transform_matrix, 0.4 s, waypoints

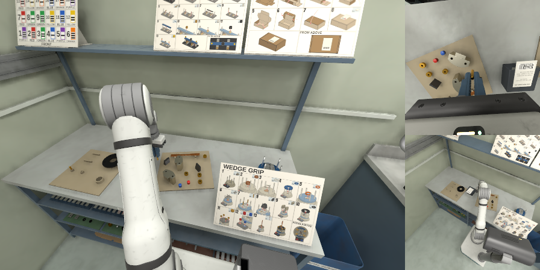R 318 -489 203, 0 0 -100, 100 0 0, 7. Base. Head -77 36. Camera -57 65 780, 18 -79 -58, -98 -22 0
matrix: -0.002 1.000 -0.002 0.318 1.000 0.002 0.002 -0.489 0.002 -0.002 -1.000 0.203; gripper: 0.007
base: 0.000 0.000 0.000
head: -1.350 0.625

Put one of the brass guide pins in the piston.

matrix: -0.001 1.000 -0.009 0.167 1.000 0.001 0.002 -0.518 0.002 -0.009 -1.000 0.204; gripper: 0.000
